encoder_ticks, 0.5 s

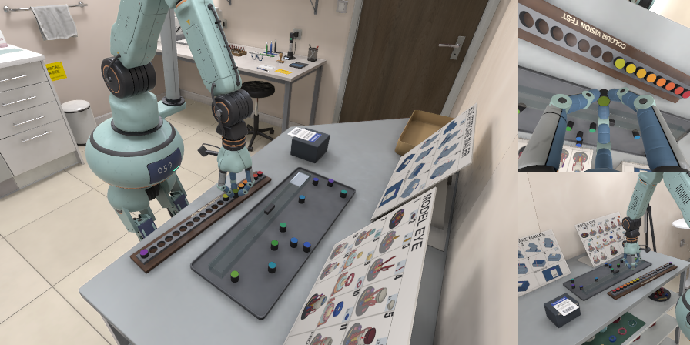R joints 4 26 121 1 28 -83, 406 -29 87, 0 0 -100, 22 98 0, 14, tips 0 -15 146, 13 8 146, -13 8 146. Torso joints 300. Base. Camera 798 -527 604, -44 69 -58, 84 55 2
2094,2339,3419,2061,2364,1109,14,0,-15,146,13,8,146,-13,8,146,300,0,0,2048

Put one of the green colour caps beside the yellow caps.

2114,2337,3527,2079,2263,1000,0,0,-6,142,1,0,141,-3,2,140,300,0,0,2048
